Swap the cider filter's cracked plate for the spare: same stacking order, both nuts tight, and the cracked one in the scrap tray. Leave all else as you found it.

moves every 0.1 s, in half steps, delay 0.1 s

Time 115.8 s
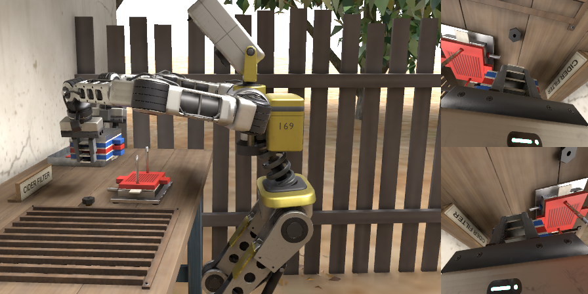C512 R406584631497598480599501489032e447539702 L402584587502598521401499511031e456531532

R599462485 L599464485e551480439
R603478485 L605480485e553488441
R601490485 L603492485e553496445
R587496486 L587498486e546500458
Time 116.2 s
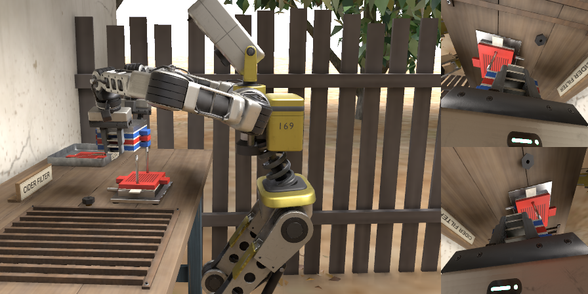C512 R428578628497598480599501489032e450534708 L424578584501598521401499510031e467527518

R566496489 L568498489e535502470
R536496494 L538498494e517502485
Le504502496
hold
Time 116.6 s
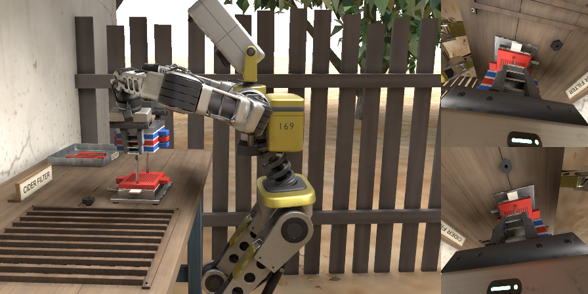C512 R440578626498598480599500489032e451532709 L435578582502598521401499510031e475527511

hold
R502494500
hold
R500500500 L502500500
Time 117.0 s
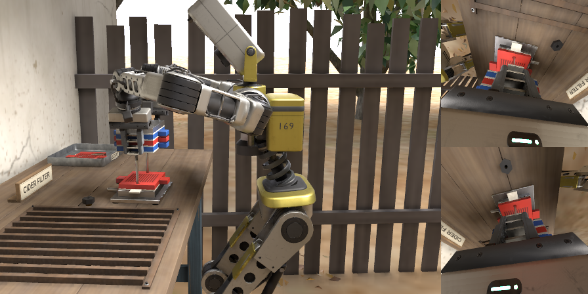C512 R440578626498598480599500489032e451532709 L435578582502598521401500510031e475527511

R500506500 L502504500
R500510500 L502508502
R500512502 L502510502
R500512500 L502510500
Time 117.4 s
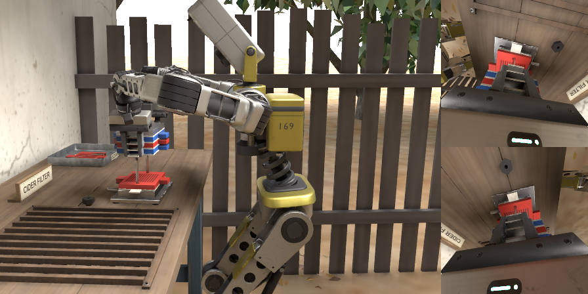C512 R440580626498598479599500490032e451533709 L435580582502598521400500510031e475528511

R502510500 L502510500
R502506500 L502504500
hold
hold
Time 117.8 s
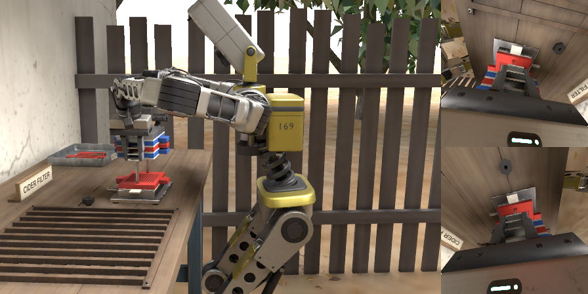C512 R440583626498598479599500490032e451535709 L435583582502598521400500510031e475529510

hold
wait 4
R500518500e500504502 L502516502
R500542500e498514502 L502540502
R500554500e496524500 L502552502
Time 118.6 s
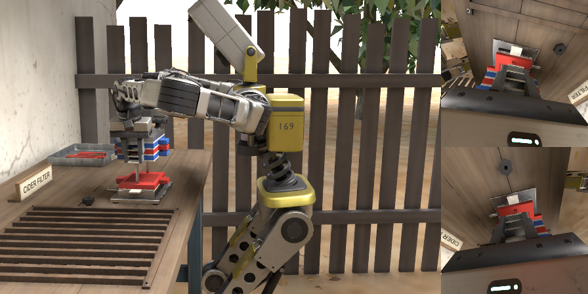C512 R440586626498598479599500490032e451535709 L435586582502598520400500510031e474530510

R500552500e496526500 L502552502
R502550500e496526496 L502548500
R502544500e498518500 L502542500
R502532500 L502530502e496508502
